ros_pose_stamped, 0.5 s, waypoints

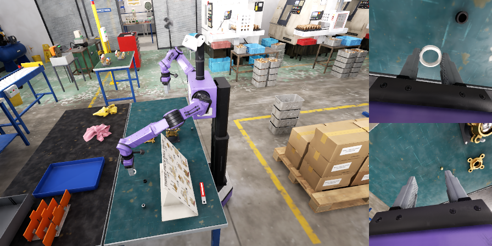R 300 -139 331, 0 0 -100, 25 97 0, 55. L 556 451 62, 0 0 -100, -6 100 0, 42. Base. Camera 236 1339 982, -3 -83 -55, -100 8 -6
right_pose: {position: {x: 0.3001, y: -0.1390, z: 0.3313}, orientation: {x: -0.124, y: -0.992, z: -0.001, w: 0.000}}
right_gripper: {position: 0.0553}
left_pose: {position: {x: 0.5556, y: 0.4512, z: 0.0622}, orientation: {x: 0.028, y: -1.000, z: -0.001, w: 0.001}}
left_gripper: {position: 0.0422}
base: {forward: 0.0000, left: 0.0000, turn_left: 0.000}

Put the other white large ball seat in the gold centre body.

right_pose: {position: {x: 0.3000, y: -0.1398, z: 0.3312}, orientation: {x: -0.124, y: -0.992, z: -0.002, w: 0.000}}
left_pose: {position: {x: 0.4732, y: 0.2903, z: 0.1749}, orientation: {x: -0.003, y: -1.000, z: 0.001, w: 0.011}}
left_gripper: {position: 0.0325}
base: {forward: -0.0001, left: 0.0000, turn_left: 0.000}
